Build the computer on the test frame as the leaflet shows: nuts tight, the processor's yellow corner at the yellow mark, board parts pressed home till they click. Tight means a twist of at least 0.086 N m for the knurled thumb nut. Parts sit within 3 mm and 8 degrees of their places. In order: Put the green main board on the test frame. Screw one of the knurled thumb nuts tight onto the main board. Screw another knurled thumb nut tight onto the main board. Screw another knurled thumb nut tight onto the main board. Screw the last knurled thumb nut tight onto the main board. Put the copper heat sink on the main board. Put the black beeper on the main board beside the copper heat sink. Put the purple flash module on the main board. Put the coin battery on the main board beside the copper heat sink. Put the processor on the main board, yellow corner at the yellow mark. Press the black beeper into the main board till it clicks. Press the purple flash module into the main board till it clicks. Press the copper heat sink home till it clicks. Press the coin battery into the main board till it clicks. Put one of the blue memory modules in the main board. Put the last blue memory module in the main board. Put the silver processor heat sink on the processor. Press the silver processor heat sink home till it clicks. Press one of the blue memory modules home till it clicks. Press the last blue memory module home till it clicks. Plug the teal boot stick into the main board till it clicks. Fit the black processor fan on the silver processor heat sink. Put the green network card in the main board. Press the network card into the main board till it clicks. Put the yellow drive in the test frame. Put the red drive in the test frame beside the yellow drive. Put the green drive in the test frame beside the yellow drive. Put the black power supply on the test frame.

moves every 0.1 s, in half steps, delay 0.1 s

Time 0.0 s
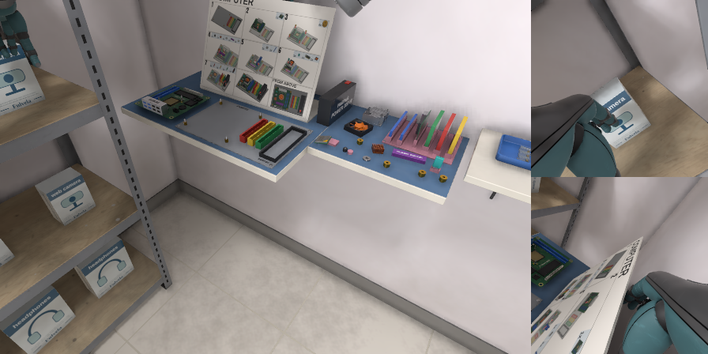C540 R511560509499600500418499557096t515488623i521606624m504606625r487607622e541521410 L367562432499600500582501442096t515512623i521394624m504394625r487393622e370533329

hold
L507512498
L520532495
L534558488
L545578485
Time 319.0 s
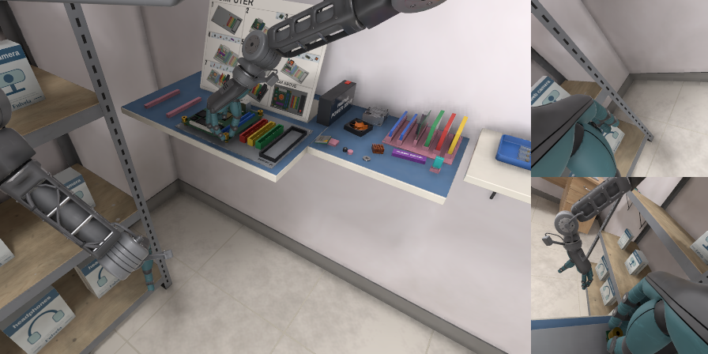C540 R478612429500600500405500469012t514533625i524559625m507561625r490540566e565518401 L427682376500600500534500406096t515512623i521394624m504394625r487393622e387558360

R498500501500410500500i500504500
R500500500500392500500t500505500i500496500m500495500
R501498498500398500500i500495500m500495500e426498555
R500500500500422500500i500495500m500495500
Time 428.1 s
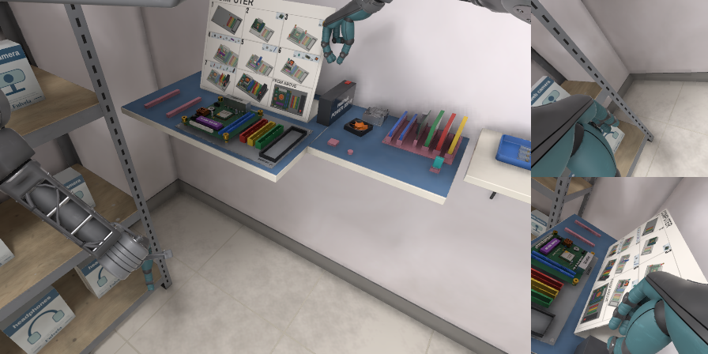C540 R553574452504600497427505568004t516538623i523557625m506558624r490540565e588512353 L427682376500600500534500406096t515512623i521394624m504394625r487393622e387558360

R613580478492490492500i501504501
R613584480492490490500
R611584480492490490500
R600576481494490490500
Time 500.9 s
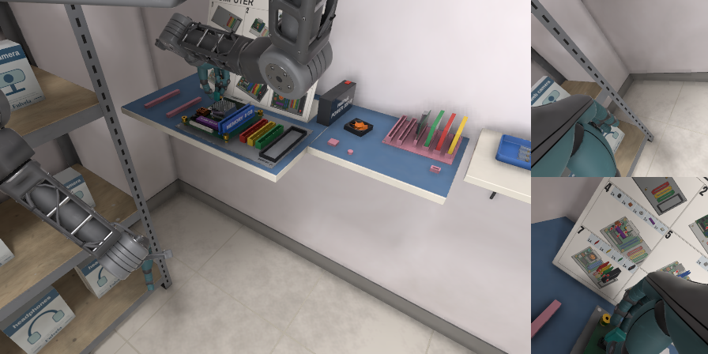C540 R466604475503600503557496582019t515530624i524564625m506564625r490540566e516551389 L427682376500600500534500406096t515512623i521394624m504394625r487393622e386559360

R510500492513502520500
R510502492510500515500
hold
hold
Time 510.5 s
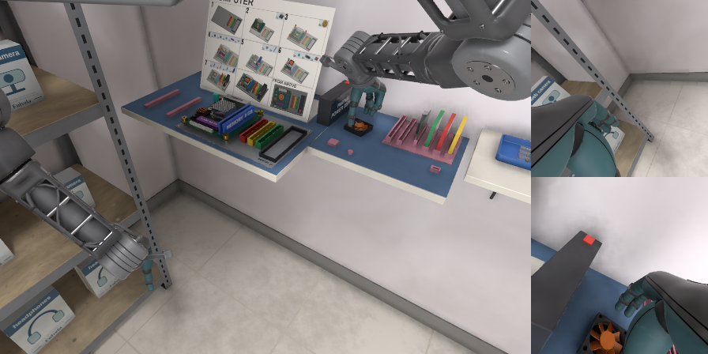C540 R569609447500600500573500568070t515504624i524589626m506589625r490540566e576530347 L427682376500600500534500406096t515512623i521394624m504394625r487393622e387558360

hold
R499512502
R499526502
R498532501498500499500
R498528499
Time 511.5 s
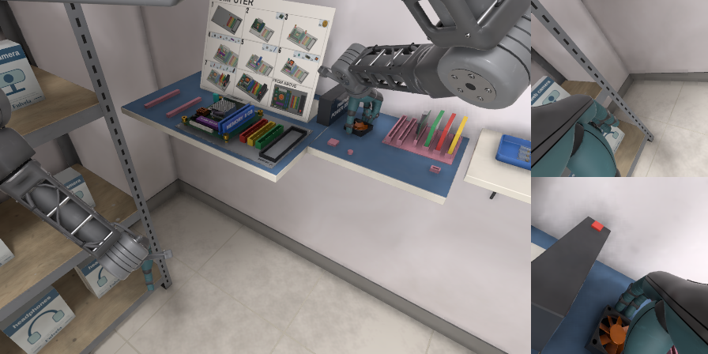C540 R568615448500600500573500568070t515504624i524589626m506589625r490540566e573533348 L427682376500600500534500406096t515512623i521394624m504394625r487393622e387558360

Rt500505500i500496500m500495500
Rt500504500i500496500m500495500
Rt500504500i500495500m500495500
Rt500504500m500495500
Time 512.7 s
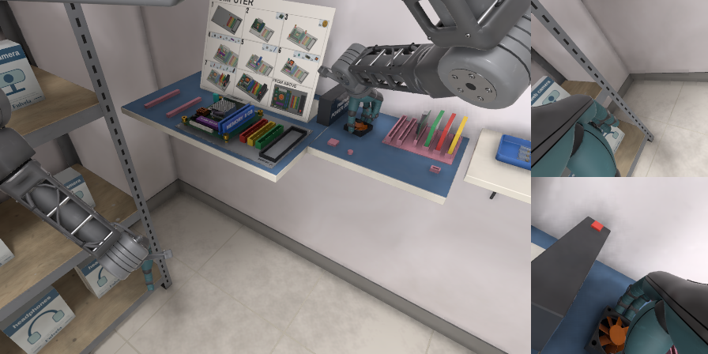C540 R568615448500600500573500568051t515514624i523580625m506580625r490540562e573533348 L427682376500600500534500406096t515512623i521394624m504394625r487393622e387558360

R502478501r500500497
R502470501
R500468500m500470489r500501497
R500478500
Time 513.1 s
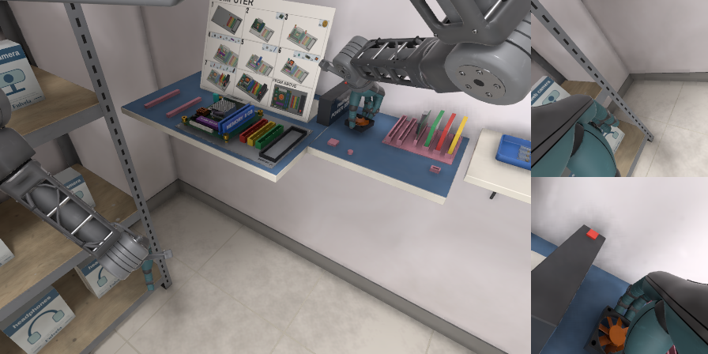C540 R568610448500600500573500568051t515514625i524580625m505580625r490541558e575531347 L427682376500600500534500406096t515512623i521394624m504394625r487393622e387558360

hold
Rr500501499
hold
R499498502
R500490500
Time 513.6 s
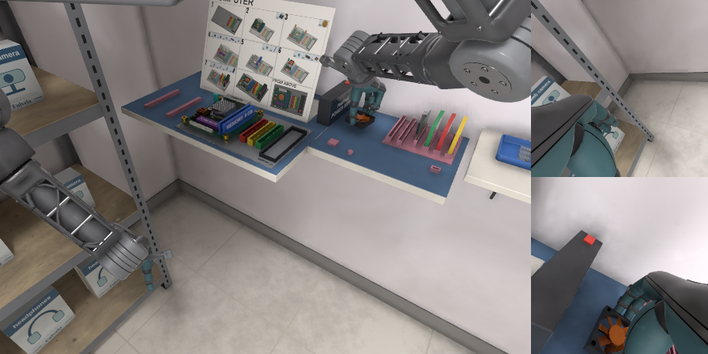C540 R568609448500600499573500568051t515514625i524580625m506580625r490542556e576531347 L427682376500600500534500406096t515512623i521394624m504394625r487393622e387558360

R500480500
R500462500e516480500
R499446502e523474500
R489430503e523472500
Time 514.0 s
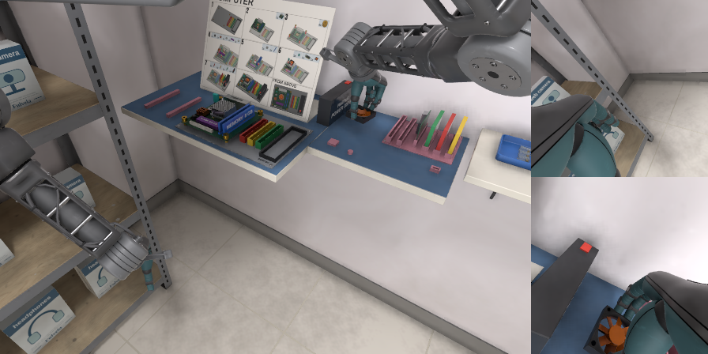C540 R568601448500600500573500568051t515514625i524580625m506580625r490542556e579527347 L427682376500600500534500406096t515512623i521394624m504394625r487393622e387558360

R474420504
R448416507500496500500
R425418511500494500500
R401426513500494500500
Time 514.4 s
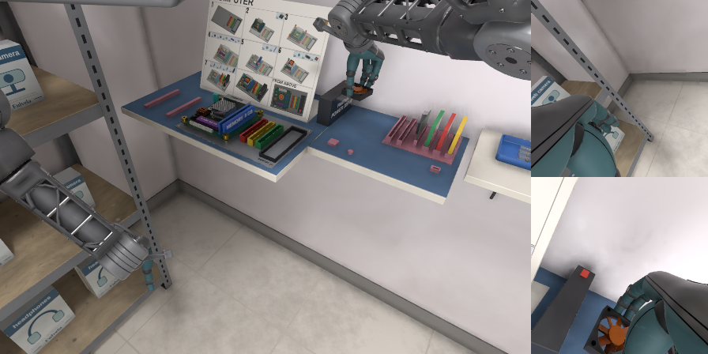C540 R559585449500600500572500570051t515514625i524580625m506580625r490542556e580525349 L427682376500600500534500406096t515512623i521394624m504394625r487393622e387558360

R391438515500494500500
R384456515499492502500e459546553
R384472515498492501500
R384488515498492499500
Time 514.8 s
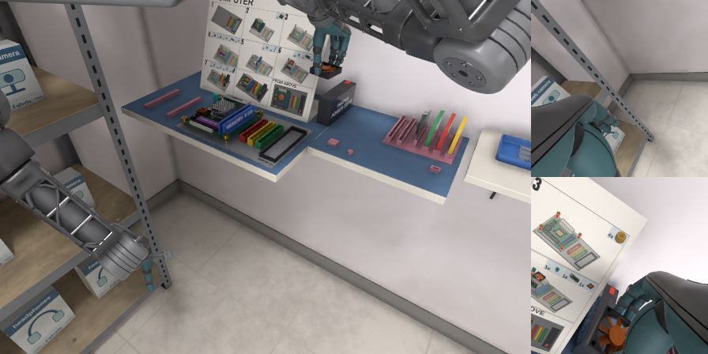C540 R535574452500600499568500573051t515514625i524580625m506580625r490542556e572535359 L427682376500600500534500406096t515512623i521394624m504394625r487393622e387558360

R384498515500492500500
R385510513499492502500
R387518514499492502500e429538550
R386536516500492500500e428532545
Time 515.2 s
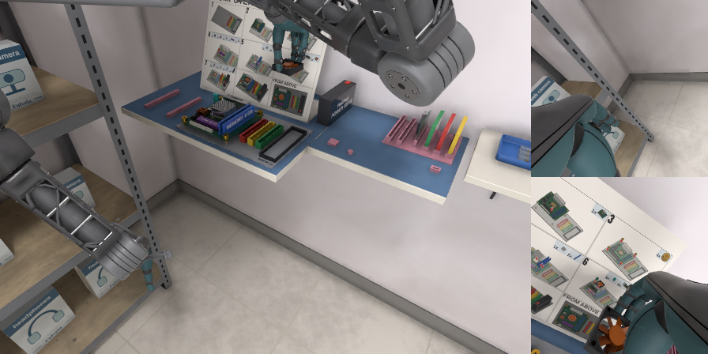C540 R511576455500600499564501577051t515514625i524580625m506580625r490542556e557544370 L427682376500600500534500406096t515512623i521394624m504394625r487393622e387559360

R386554516500492500500e424530538
R385570513499494502500e420530531
R387574512499494502500e418526528
R397570512500492500500e424520523
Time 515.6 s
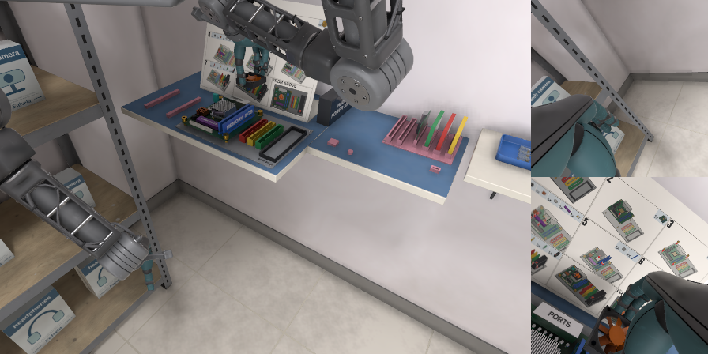C540 R488589458500600499560501580051t515514625i524580625m506580625r490542556e541550378 L427682376500600500534500406096t515512623i521394624m504394625r487393622e387558360

R413562510e433514520
R438544506501496502500
R462526504
R483512502500498500500
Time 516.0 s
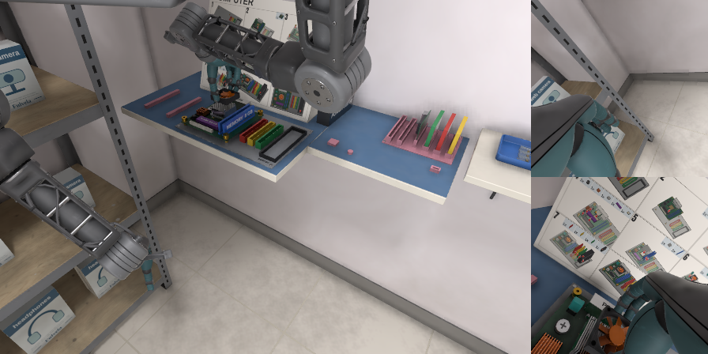C540 R473599460499600499557501582051t515514625i524580625m506580625r490542556e530553381 L427682376500600500534500406096t515512623i521394624m504394625r487393622e387559360

hold
hold
hold
R502504499499500502500
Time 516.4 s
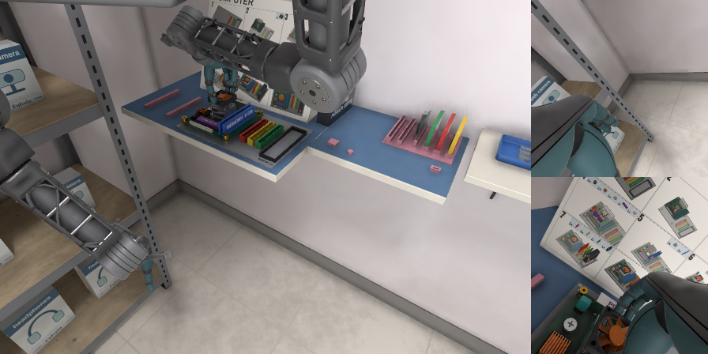C540 R473599460500600499557501582051t515514625i524580625m506580625r490542556e529553381 L427682376500600500534500406096t515512623i521394624m504394625r487393622e387559360

R502510499
R502512499
R502512501
R500512500
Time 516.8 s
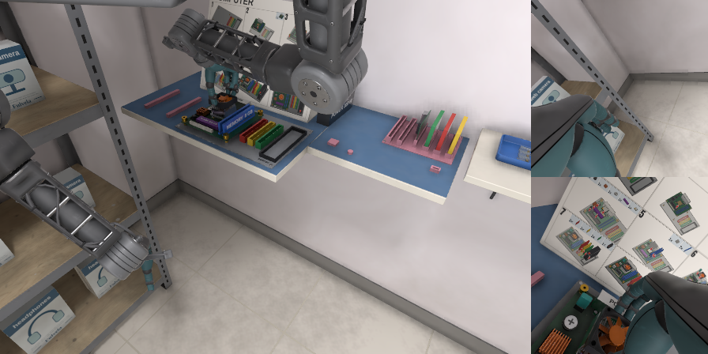C540 R473601460499600499557502582051t515514625i524580625m506580625r490542556e530553380 L427682376500600500534500406096t515512623i521394624m504394625r487393622e387559360

R500512500
hold
R500502500
hold
R500502500
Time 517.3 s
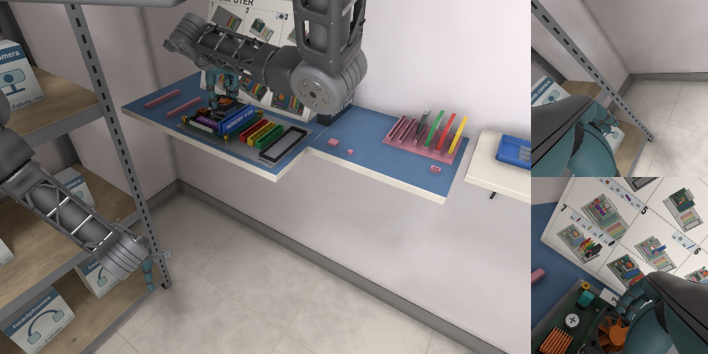C540 R473603460499600499557502582051t515514625i524580625m506580625r490542556e529553380 L427682376500600500534500406096t515512623i521394624m504394625r487393622e387559360

R500504500
R501510496
R502520492
R503528488
R504536485
R505542483
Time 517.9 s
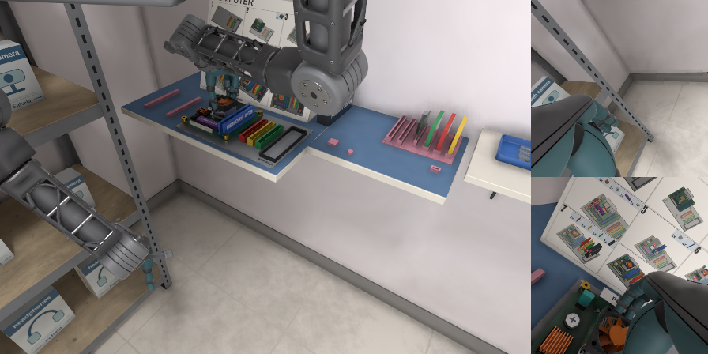C540 R473603460499600500557501582051t515513624i524579625m506579624r490542556e530553379 L427682376500600500534500406096t515512623i521394624m504394625r487393622e387558360

R506550479
hold
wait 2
R503536482
R501524488
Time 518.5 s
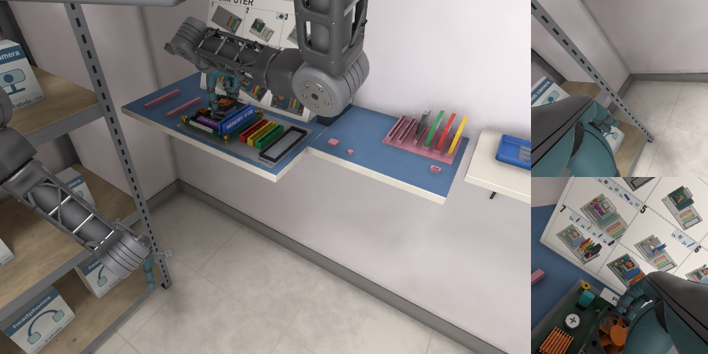C540 R473604460498600501557500582051t515512624i524578624m506578624r490542556e530553378 L427682377500600500534500406096t515512623i521394624m504394625r487393622e387559360

R500514494
R498506499e499496510
R498504499
Rt504547485i498478495m499479494r500501500
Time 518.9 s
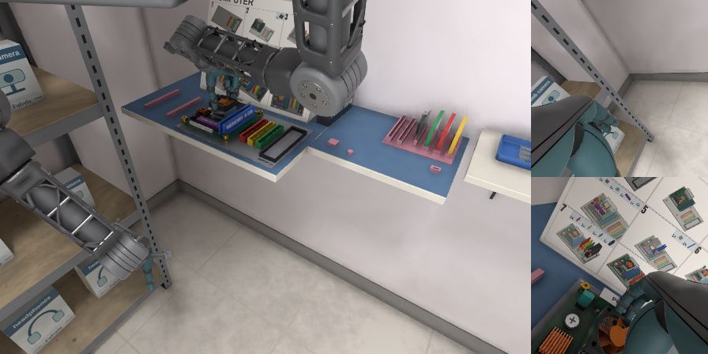C540 R473603460499600499557501582051t515512624i524578625m506578624r490542556e530553380 L427682376500600500534500406096t515512623i521394624m504394625r487393622e386559360

Rt501517498i499492499m500492499
Rt500499500i500501500m500501500r500499500
Rt500497500i500503500m500503500r500499500
Rt500496499i500505500m500505500
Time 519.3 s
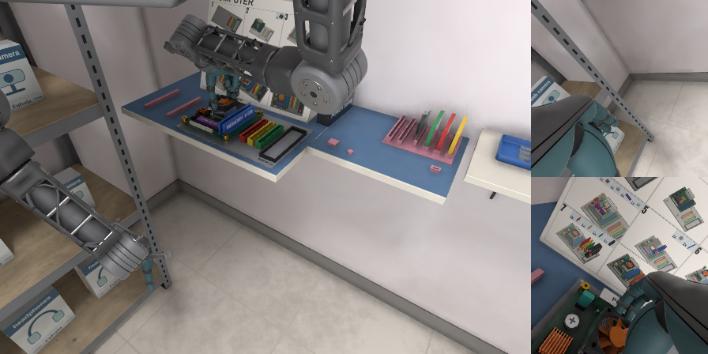C540 R473604460499600499557501582056t515509624i524580625m506580624r490542556e529553380 L427682376500600500534500406096t515512623i521394624m504394625r487393622e386559360

Rt501490499i500512501m500512501r500499504
Rt500494500i500511501m500512501r500499505
Rt500499500i500504500m500505500r500498506
Ri500497500m500497500r500499506
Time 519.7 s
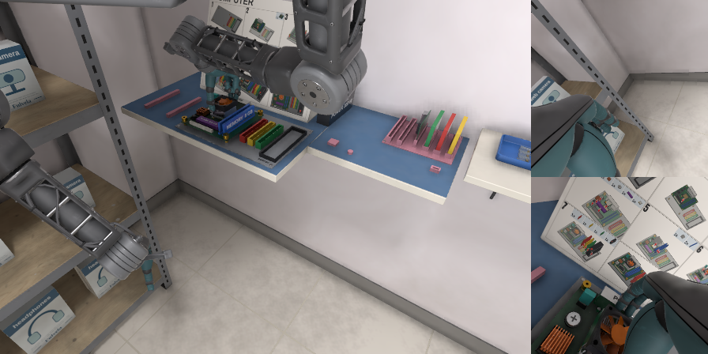C540 R473604460499600499557502582074t515503624i524591626m506592625r490541561e529553380 L427682376500600500534500406096t515512623i521394624m504394625r487393622e386559360

Rt500504500
R500498500
R500488500r500500501
R500476500
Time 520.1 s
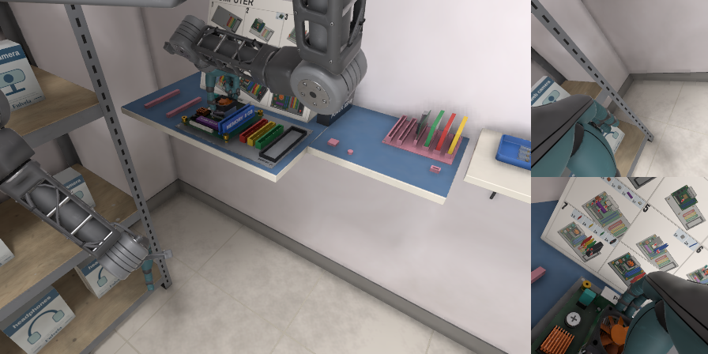C540 R473603460499600499557502582066t515506624i524587626m506587625r490540565e529553380 L427682376500600500534500406096t515512623i521394624m504394625r487393622e386559360

R500466500
R499464502
R500476500
R500490500
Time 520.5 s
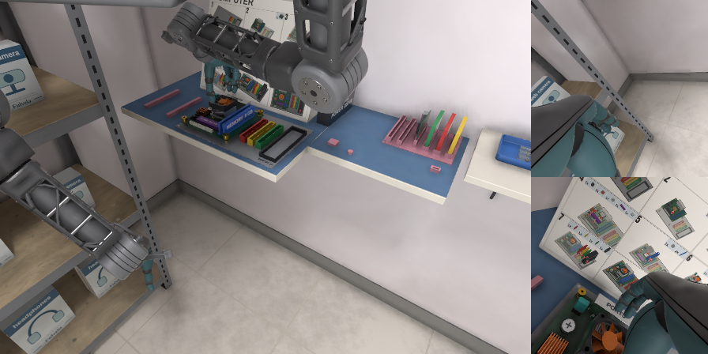C540 R473597460499600499557502582066t515506624i524587626m506587625r490540566e530553381 L427682376500600500534500406096t515512623i521394624m504394625r487393622e386559360

hold
hold
R511492499500496500500t500507500i500495500m500494500
R524480496500492500500t500513500i500489500m500488500
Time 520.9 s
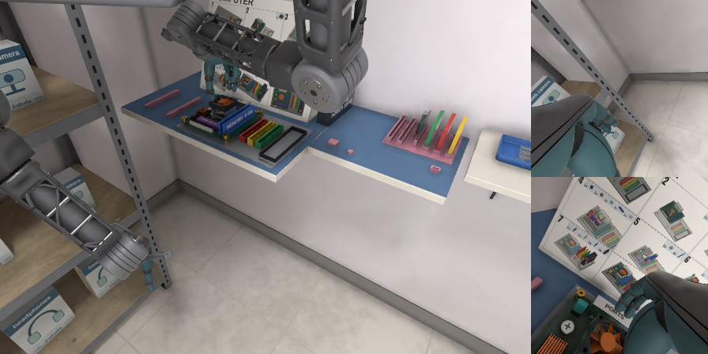C540 R474596460499600499556502583064t515507624i524586626m506586625r490540566e531552381 L427682376500600500534500406096t515512623i521394624m504394625r487393622e387559360

R550460492498484501500t500513500i500489500m500488500
R571442490495476503500t500511500i500488500m500488500e587476486
R592432487495470503500t500509500i500487500m500488500e609462479
R604434484495466503500t500509500i500487500m500488500e615452470
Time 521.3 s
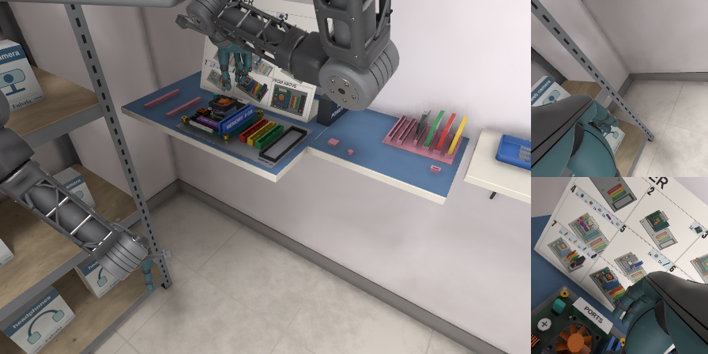C540 R487585458498600496543504590034t515522624i524571626m506570625r490540566e547548377 L427682376500600500534500406096t515512623i521394624m504394625r487393622e387558360

R606452482493464502500t500509500i500494500m500495500e614446460
R606470482493464502500t500498500e609436454
R606486482493464502500t501512497i499491498m500493498r500501499e602428450
R606496482494464500500t500503500i500498500m500498500r500500501e594420448
